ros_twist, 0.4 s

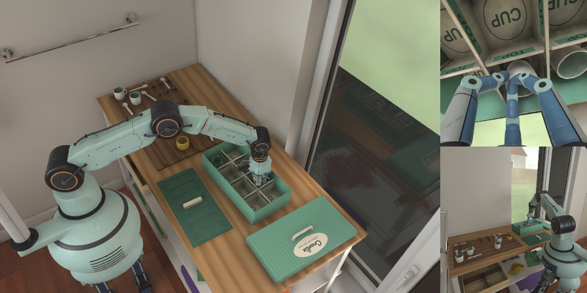R -245 -650 74, 3 -10 -99, 74 -66 9, 0, tips 0 -15 145, 5 0 146, -4 0 145. Base. Camera -956 -32 1274, 58 -35 -73, -52 -85 0

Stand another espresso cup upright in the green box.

twist: {linear: {x: -0.001, y: 0.000, z: -0.036}, angular: {x: 0.00, y: 0.00, z: 0.00}}
gripper: {position: 0.014}
thumb: {thumb_x: 0.000, thumb_y: 0.000, thumb_z: 0.000}
index: {index_x: 0.000, index_y: 0.000, index_z: 0.000}
middle: {middle_x: 0.000, middle_y: 0.000, middle_z: 0.000}
cmd_vel: {linear: {x: 0.000, y: 0.000}, angular: {z: 0.000}}
